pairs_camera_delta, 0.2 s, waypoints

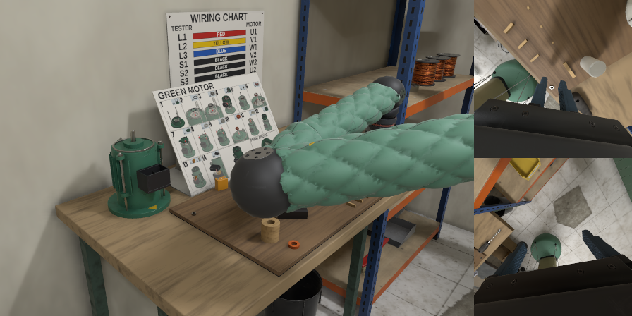R 899 -339 1266, 0 93 38, 96 -11 27, 110. L 371 32 1047, -1 92 38, 8 -38 92, 23. Base. Camera 1296, 0 -93 -38

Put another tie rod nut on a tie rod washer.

R: position x=+1 y=+0 z=+0 rotation rx=+0.1 ry=+0.0 rz=+0.0 | L: position x=+28 y=+15 z=+8 rotation rx=-0.1 ry=-0.4 rz=-0.3 | base forward=+0 left=+0 turn_left=+0.0
